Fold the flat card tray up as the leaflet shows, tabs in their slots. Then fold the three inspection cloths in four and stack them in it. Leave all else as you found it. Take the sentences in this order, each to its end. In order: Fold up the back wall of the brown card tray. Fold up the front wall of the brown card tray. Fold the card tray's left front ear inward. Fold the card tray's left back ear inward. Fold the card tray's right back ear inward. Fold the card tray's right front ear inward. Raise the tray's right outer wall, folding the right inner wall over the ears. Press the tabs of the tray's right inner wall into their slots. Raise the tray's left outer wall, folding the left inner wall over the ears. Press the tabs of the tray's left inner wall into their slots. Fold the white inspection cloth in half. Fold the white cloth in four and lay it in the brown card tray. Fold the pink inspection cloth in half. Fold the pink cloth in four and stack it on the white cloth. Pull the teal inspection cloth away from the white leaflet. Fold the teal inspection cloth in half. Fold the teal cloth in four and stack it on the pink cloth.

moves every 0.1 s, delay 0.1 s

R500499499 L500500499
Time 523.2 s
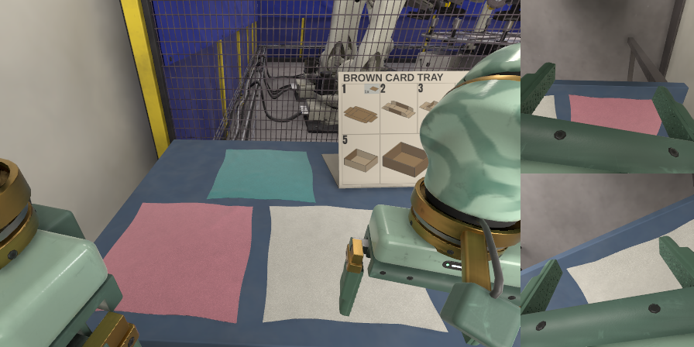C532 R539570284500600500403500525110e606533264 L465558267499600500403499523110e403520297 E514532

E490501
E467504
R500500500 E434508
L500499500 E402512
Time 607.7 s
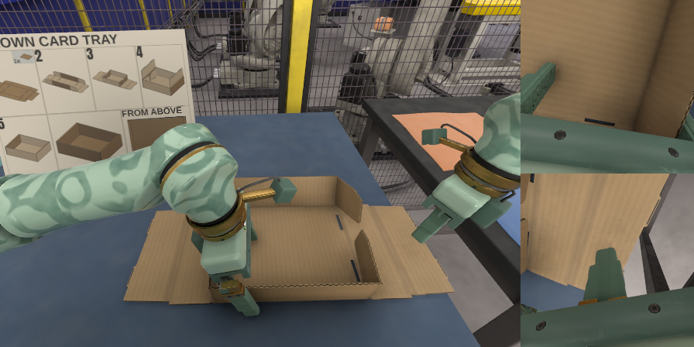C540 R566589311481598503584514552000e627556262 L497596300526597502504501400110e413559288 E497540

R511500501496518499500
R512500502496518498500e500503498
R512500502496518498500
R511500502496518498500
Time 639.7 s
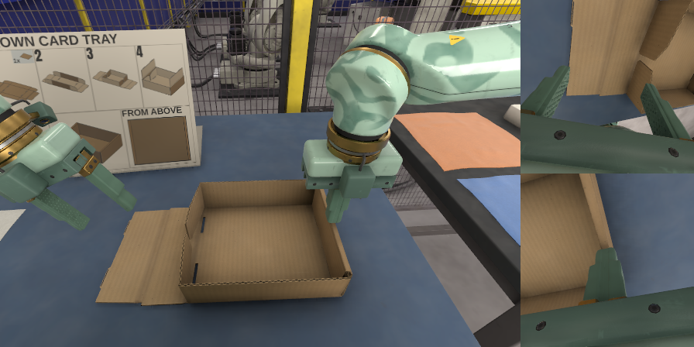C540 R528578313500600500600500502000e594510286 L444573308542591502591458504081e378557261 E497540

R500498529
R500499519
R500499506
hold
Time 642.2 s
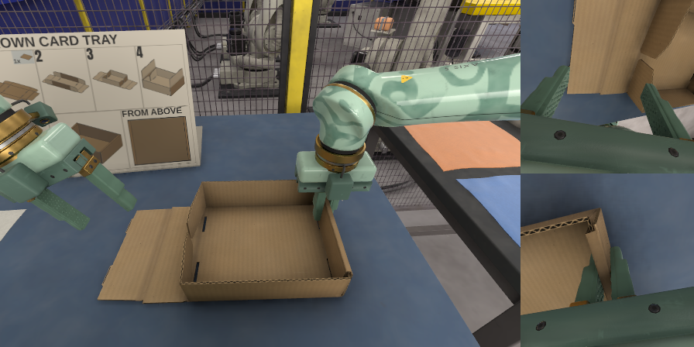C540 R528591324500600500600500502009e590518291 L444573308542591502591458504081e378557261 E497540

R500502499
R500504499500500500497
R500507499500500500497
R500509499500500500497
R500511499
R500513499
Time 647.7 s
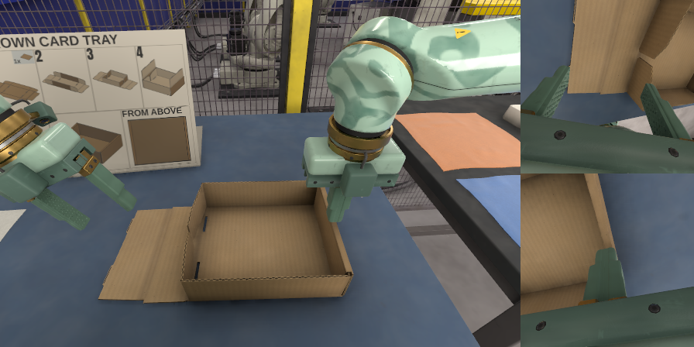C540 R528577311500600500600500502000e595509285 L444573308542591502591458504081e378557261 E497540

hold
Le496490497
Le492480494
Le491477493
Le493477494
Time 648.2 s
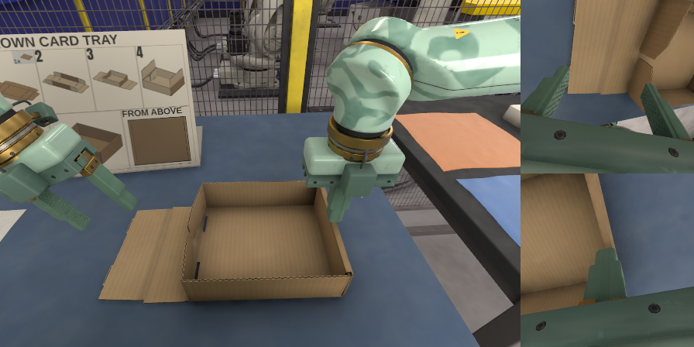C540 R528577311500600500600500502000e595509285 L445573308542591502591458504081e376553260 E497540

Le494477494
Le495477494
L499499499e496478494
L499499500e497478494
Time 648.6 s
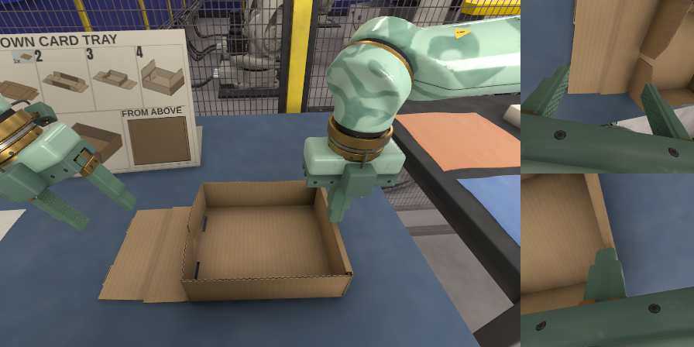C540 R528577311500600500600500502000e595509285 L445573308542591501591458504081e374543257 E497540

Le499477495
Le499479495
Le500478495
hold
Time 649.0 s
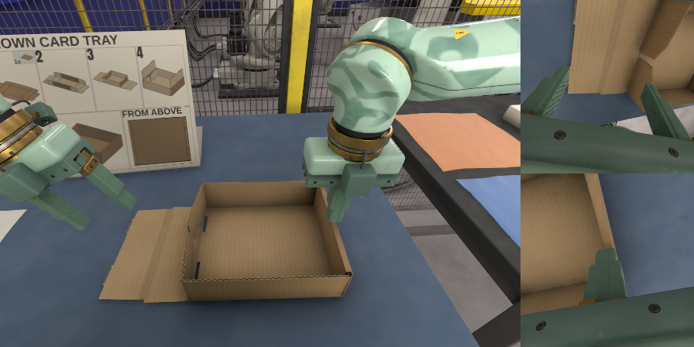C540 R528577311500600500600500502000e595510285 L445573309543591501590457504081e373533255 E497540

hold
L499500499
hold
hold
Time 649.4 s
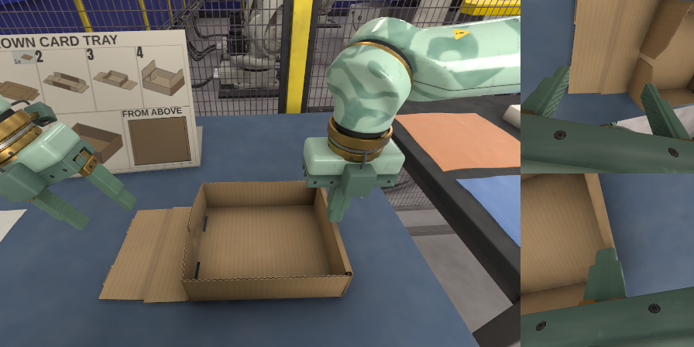C540 R528577311500600500600500502000e595510285 L444573308543590501590457504081e373530254 E497540

R500501499500500500530 L496507500501500499460
R500504499 L491514501501500497460
R500514500 L489517501500500495460
R500523500 L489516500500501495460
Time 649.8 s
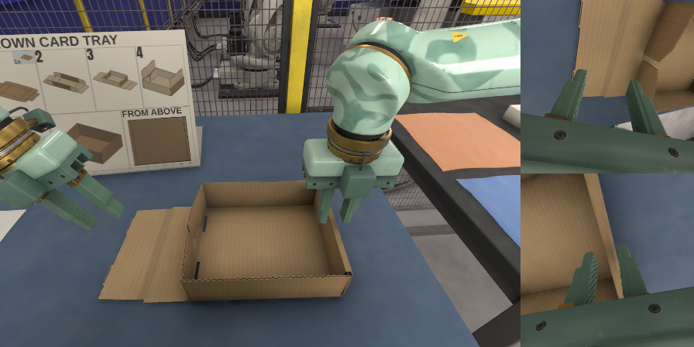C540 R528578311500600500600500502030e594510285 L442577309544590502589455503041e372532253 E497540

R500526499 L489516500500501496500
R500525498 L489516501500501496500
R500519499 L489517501501501496500
R500511500 L491516500501500496500
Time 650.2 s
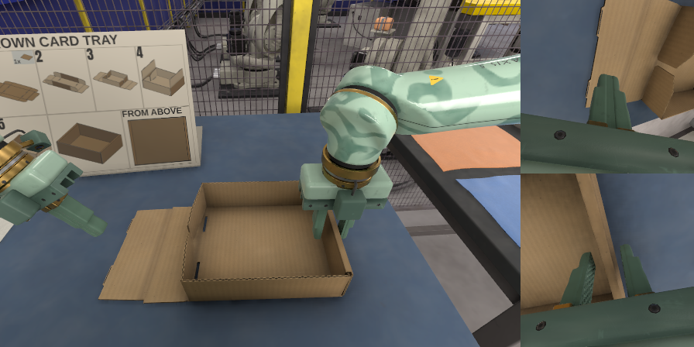C540 R528589311501600500600499502030e594516288 L438584309551586501586449502000e369537249 E497540

L494509500500500497500
R500500499
hold
hold
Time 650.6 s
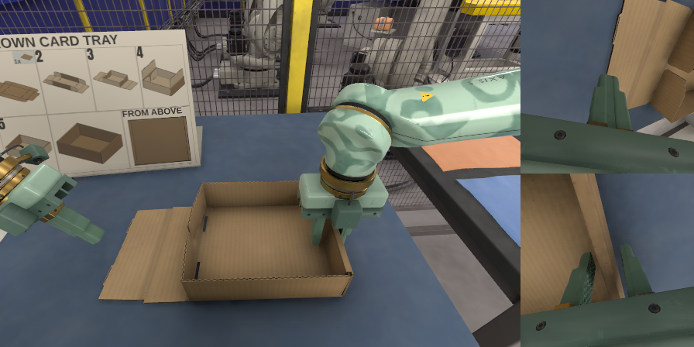C540 R528592311500600500600500502030e594517289 L435588310555584501584445502000e368539247 E497540

hold
hold
R500500500500500500493 L492497501500500500540
L484496502500500500540
R500499499500499501493 L483497501500500500540
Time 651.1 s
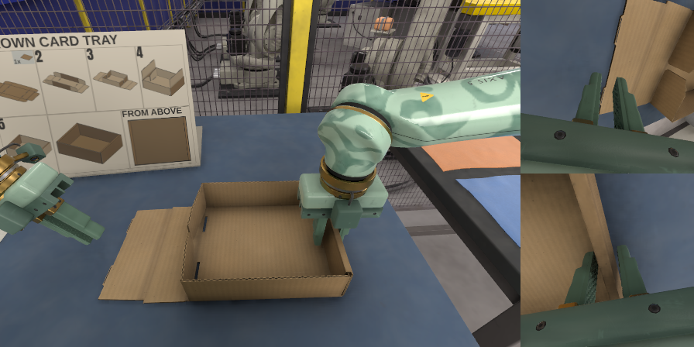C540 R528592312500600500600500502023e594517289 L433588310555584501584445502030e368539247 E497540

L486499499500500500518
R500499499500500500493 L493500499
L498500499
R500499500500500502497
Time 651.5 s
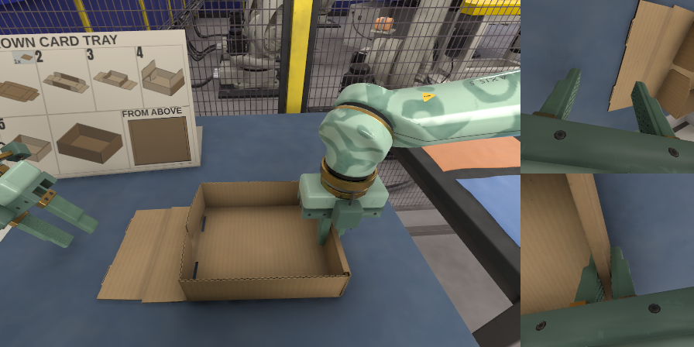C540 R528592311500600500600500502010e594518289 L428588310555584501584445502058e367539244 E497540

R501499500500500505500
R502499499500500507497
R502499499500500507497
R501499500500500508497
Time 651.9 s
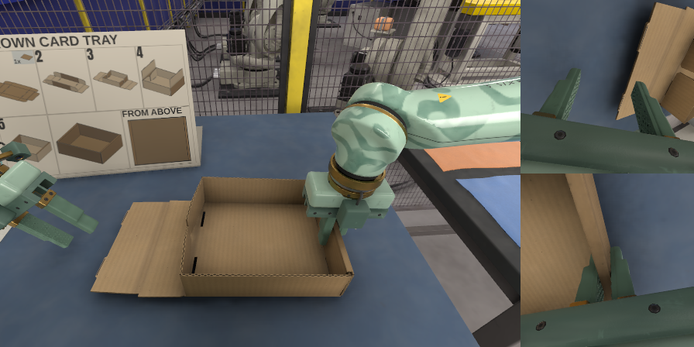C540 R529592311492600500600508502009e598519287 L428588310555584501584445502058e367539244 E497540

R501498500500501508500
R501499499500500507500
R501499499500500506500
hold
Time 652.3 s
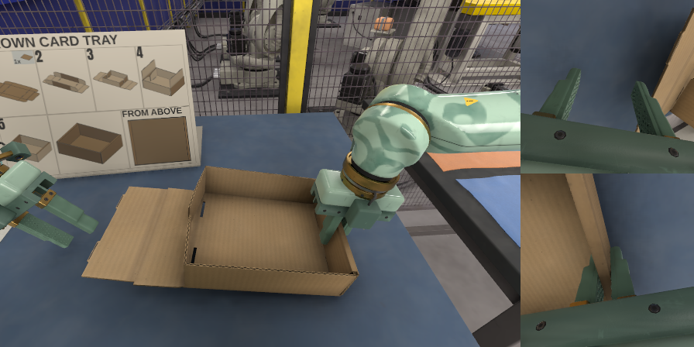C540 R529592312481598500598519502009e604523285 L428588310555584501584445502058e367539244 E497540

hold
hold
L509500500
L518501500
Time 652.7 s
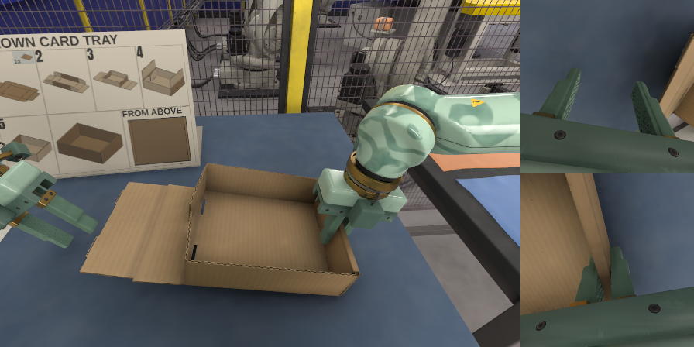C540 R529591312480598500598520502009e606524284 L428588310555584501584445502058e367539244 E497540

L521500500
L519498500e504496509
R499500499500500497500 L514496500
R499500499501500493500 L509493499
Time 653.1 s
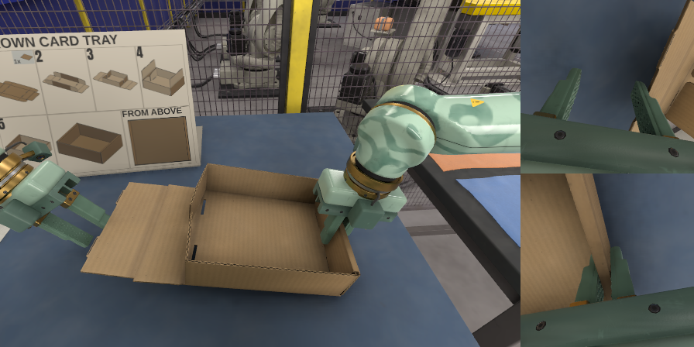C540 R530592311481598500598519501009e606524284 L436587310554584501584446502057e369539248 E497540

R496499499501500492500 L509494499500500499500
R497499500500499492500 L510494500500500498500
R498500500500499492500 L514493500
R498500499500500493500e484489505 L518492499500500498500
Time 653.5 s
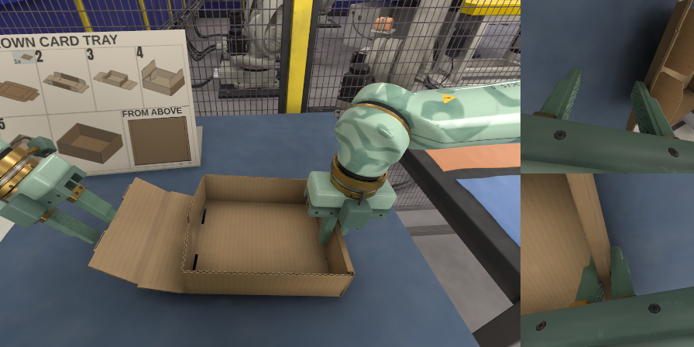C540 R529592312494600500600506502009e599520287 L440585311556583501583444502058e370538249 E497540

R498500499500500495500 L521487499
L522484500
L525485500
L527488500
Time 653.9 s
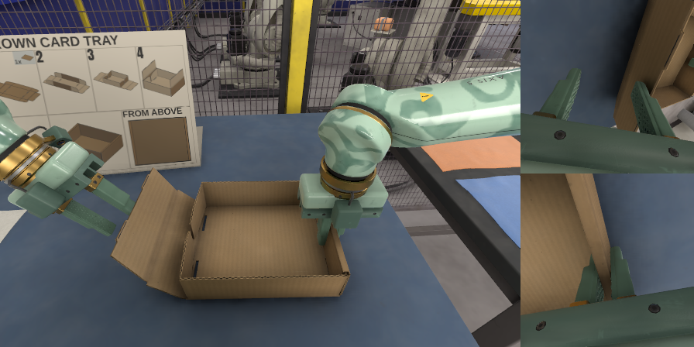C540 R528592312500600500600500502009e594517289 L449580311557582501582443503058e372536254 E497540

L526489500
L524490500
L524492500
L524495500
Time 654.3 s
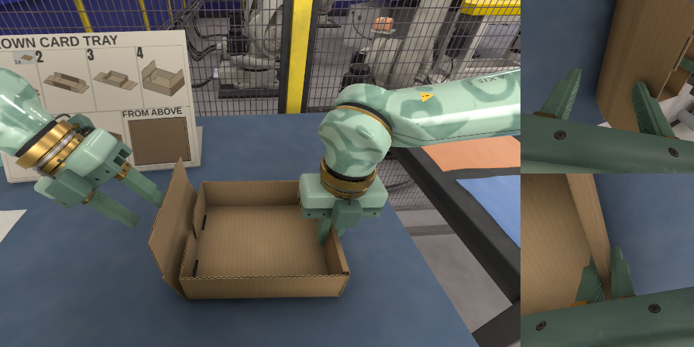C540 R528592312500600500600500502009e594517289 L460575311557582501582443503058e376534260 E497540

L522497500e510493512
L519499500e509496511
L511499499e505499506
L504499499501501499500
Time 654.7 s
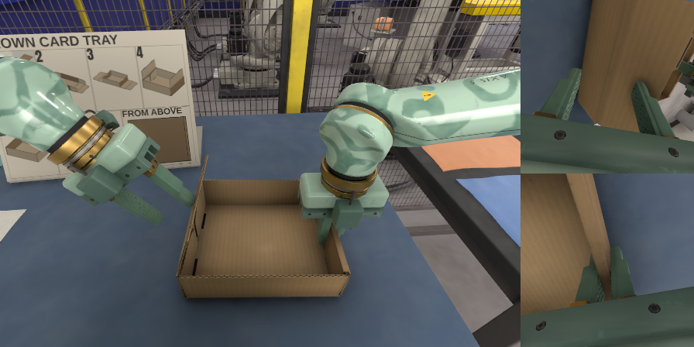C540 R528592311499600500600501502009e594517289 L469574311557582501582443502058e381532266 E497540

hold
hold
L505500500
L509501500
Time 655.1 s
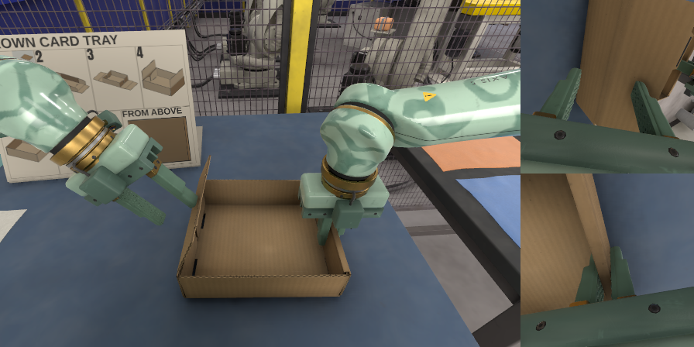C540 R528592312499600500600501502009e595517289 L469574311557582501582443501058e381532266 E497540

L511502500
L512504499500500500500
L511505499
L510506500
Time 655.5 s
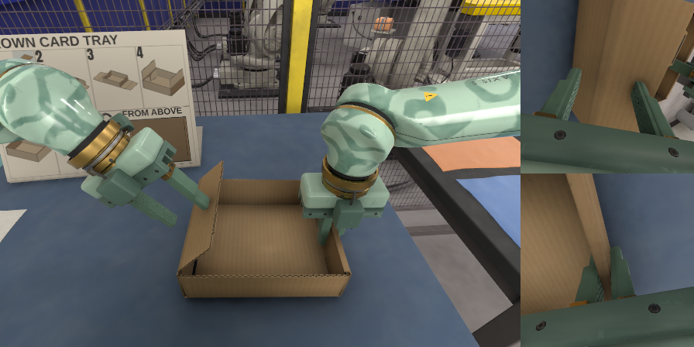C540 R528592312499600500600501502009e595517289 L474576311557582501582443502058e383532269 E497540

L508506500500500502500
L506506500500500504500
L505506500500500507500
L504506499500500510500
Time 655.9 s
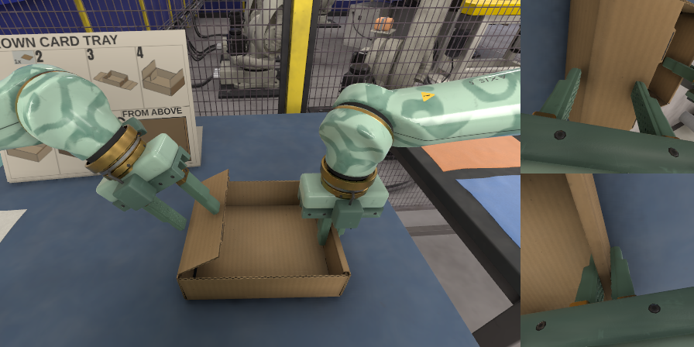C540 R528592312500600500600500502009e594517289 L477578311554584501584446502058e386532272 E497540

L504506499500500513500
L503506500500500514500
L501506500500499514500
L499506500500499514500
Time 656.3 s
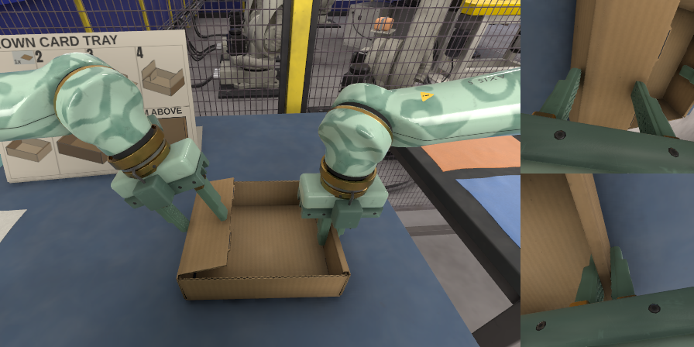C540 R528592312500600500600500502009e594517289 L479581311537593501593463502058e393526277 E497540

L498507500499500515500
L498507500499500514500
L499507500500500512500
L498507499500500510500
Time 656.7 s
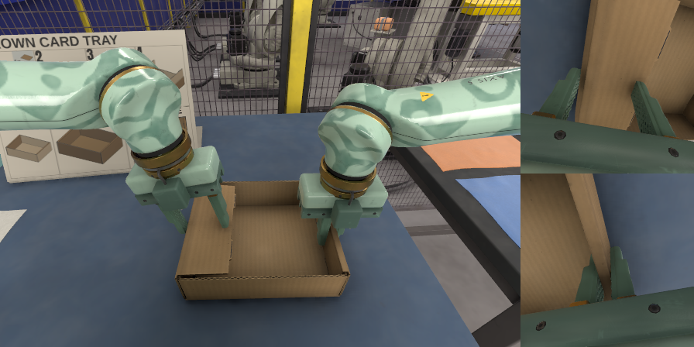C540 R528592312500600500600500502009e594517289 L478583311518598500598482502058e402520281 E497540

L497506499500500509500
L498505499500500507500
L499503500500500504500
hold
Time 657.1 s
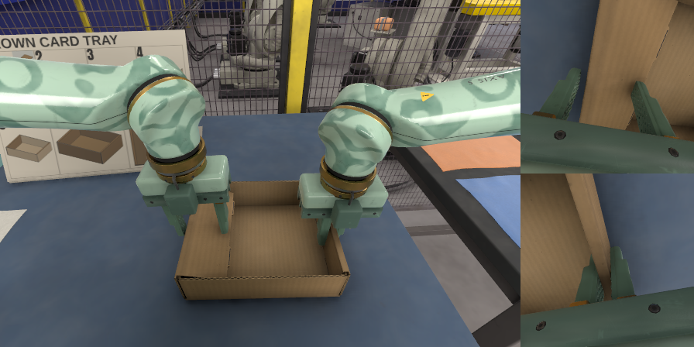C540 R528592312500600500600500502009e594517289 L477586311506600500600494502058e408517283 E497540

hold
R500500499500500500522 L499504500500500501493
R501498499 L499508500500500502500
R501492500 L499510499500500502493e504500502
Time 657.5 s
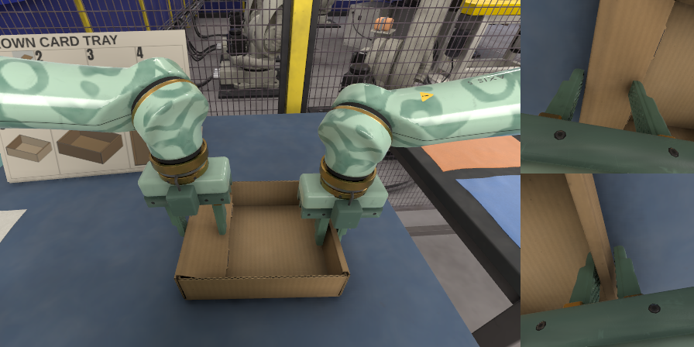C540 R528592311500600500600500502030e594517289 L477587311505600500600495502052e409517284 E497540

R500483500 L499511499
R500475500 L500511499500500500493
R499468500 L500510499
R500466500 L500509499500500500494
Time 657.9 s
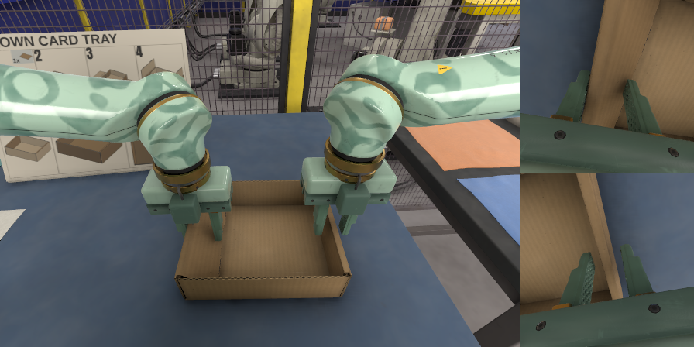C540 R529583311500600500600500502031e595513287 L477590311503600500600497502039e410518284 E497540

R500466500 L500507499500500500496
R500466500 L500504500
R500468499
R500480499
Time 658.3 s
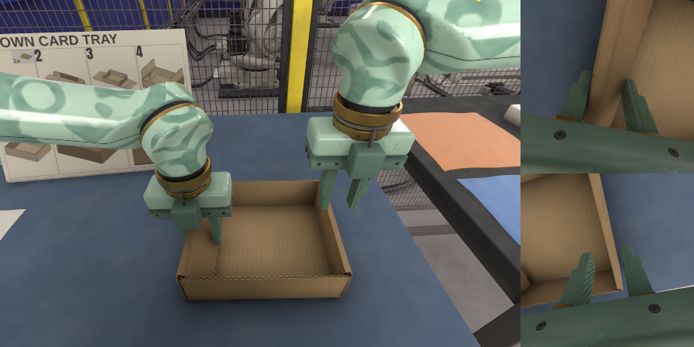C540 R528568311500600500600500502031e595507283 L477592311503600500600497502035e410519285 E497540

L500501500500500500497
L500501500500500500496
R500500500 L500500499500500499490
L501500499
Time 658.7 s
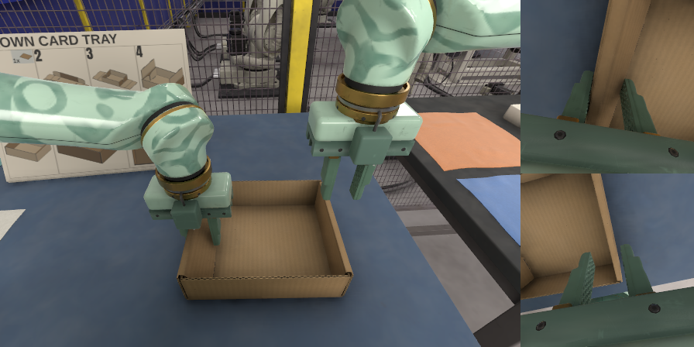C540 R528565311500600500600500502031e594504282 L477593311503600500600497502026e411519285 E497540

L501500500501500500508
hold
hold
hold
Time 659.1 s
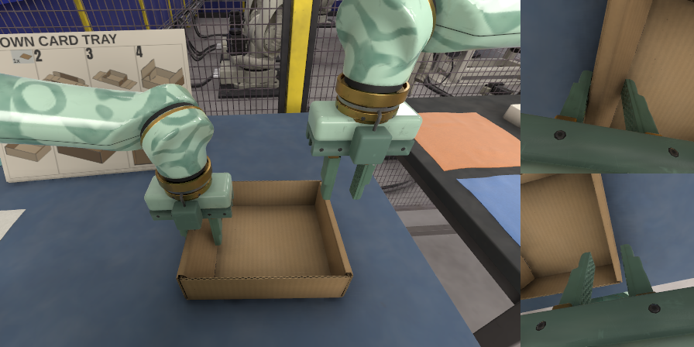C540 R528565311500600500600500502031e594504282 L477593311503600500600497502034e410519285 E497540

L499499499500500499490
L499499499500500499490
L500499499500500498490
L500499499500500498490
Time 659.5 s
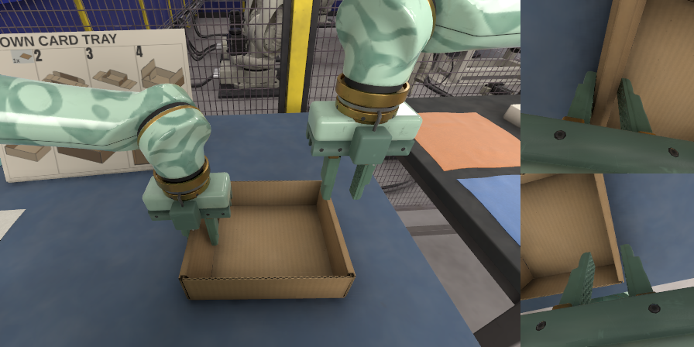C540 R528565311500600500600500502031e594504282 L477593311504600500600496502026e410519284 E497540

L500499499500500498490
L500499500500500498490
L500499500500500498490
L500499500500500499490
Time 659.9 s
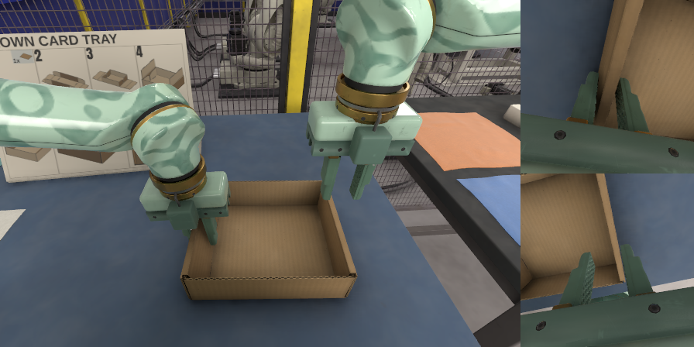C540 R528565311500600500600500502031e594504282 L477592311508600500600492502020e408520284 E497540

L500499499500500500490
L500499499500500500491
L500500499500500500491
hold
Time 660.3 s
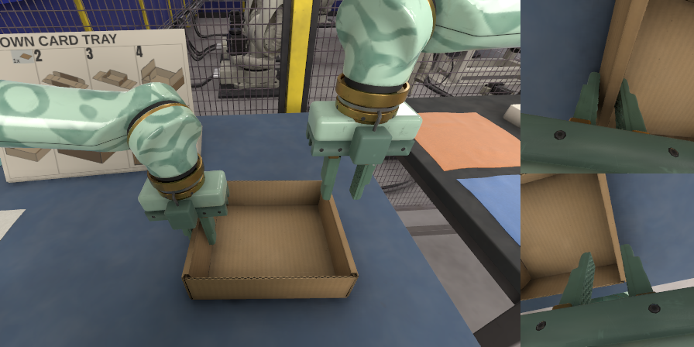C540 R528565311500600500600500502031e594504282 L477592311509600500600491502018e407521284 E497540

hold
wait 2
L500499500500500498500
L500499500500500495500
L500499499500500493492
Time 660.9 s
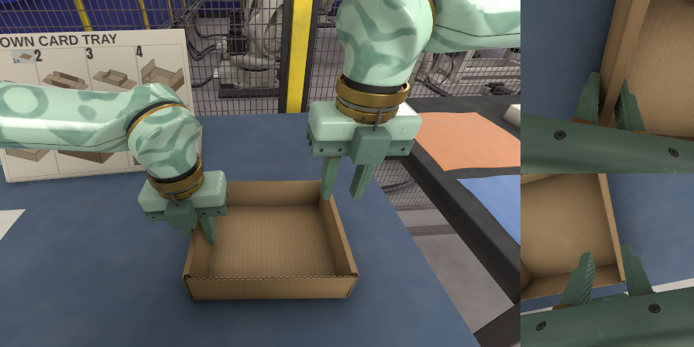C540 R528565311500600500600500502031e594504282 L477592311510599500599489502016e406521283 E497540

L500498499500500493493
L500498499500500494493
L500499500500500495493
L500499500500500497500
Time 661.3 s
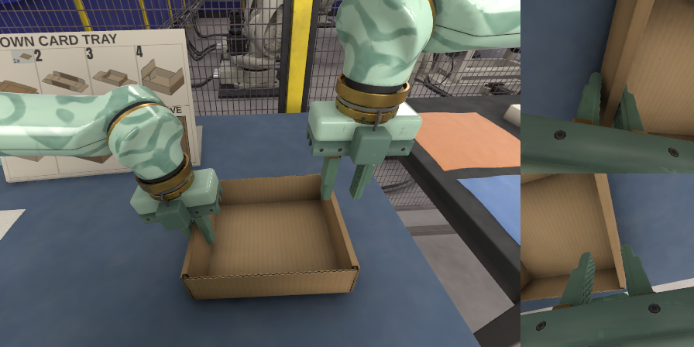C540 R528565311500600500600500502031e594504282 L477592311520598500598480502015e401524281 E497540

hold
hold
hold
hold
L500500499500500504500
